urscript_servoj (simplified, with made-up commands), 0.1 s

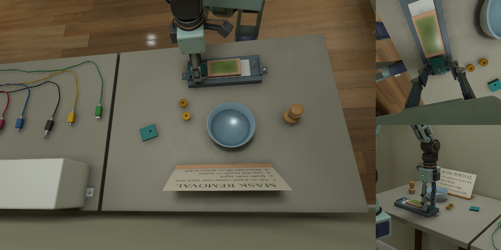R joints 4 11 8 134 -3 35 -100, 362 17 48, 0 -1 -100, 96 27 0, 56. Torso joints 271. Base. Camera 706 162 594, -27 -21 -94, -27 95 -14
servoj([0.0665, 0.1895, 0.1317, 2.3344, -0.0521, 0.6192, -1.7397])
rq_move(151)
set_torso([0.271])
set_base([0.000, 0.000, 0.0000])

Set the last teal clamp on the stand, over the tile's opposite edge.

servoj([0.0688, 0.1707, 0.1337, 2.3302, -0.0472, 0.6412, -1.7443])
